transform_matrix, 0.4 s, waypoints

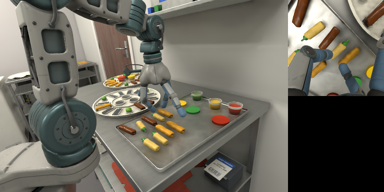R 501 -37 63, 0 0 -100, 100 -3 0, 26, tips 0 -23 157, 123 0 139, 0 22 158, -124 0 138. Base. Camera 187 -472 320, 48 80 -37, 82 -56 -14
matrix: 0.028 1.000 0.004 0.501 1.000 -0.028 0.001 -0.037 0.001 0.004 -1.000 0.063; gripper: 0.026; thumb: 0.000 -0.023 0.157; index: 0.123 0.000 0.139; middle: 0.000 0.022 0.158; ring: -0.124 0.000 0.138
base: 0.000 0.000 0.000

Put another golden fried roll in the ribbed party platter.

matrix: 0.017 1.000 0.003 0.501 1.000 -0.018 0.001 -0.114 0.001 0.003 -1.000 0.049; index: 0.123 0.000 0.138; middle: 0.000 0.023 0.158
